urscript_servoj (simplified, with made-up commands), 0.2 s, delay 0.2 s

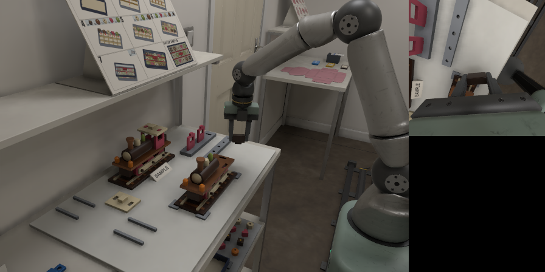R joints 3 21 -14 106 6 54 43, 504 -120 118, 0 0 -100, -89 -45 0, 42. Torso joints 454. Base. Camera 165 837 591, 40 -81 -43, -89 -46 4
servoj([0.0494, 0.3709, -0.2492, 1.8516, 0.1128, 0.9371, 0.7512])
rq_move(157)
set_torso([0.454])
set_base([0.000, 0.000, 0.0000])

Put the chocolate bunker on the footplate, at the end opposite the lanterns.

servoj([-0.1156, 0.3705, -0.2781, 1.8581, 0.1242, 0.9335, 1.1692])
rq_move(170)
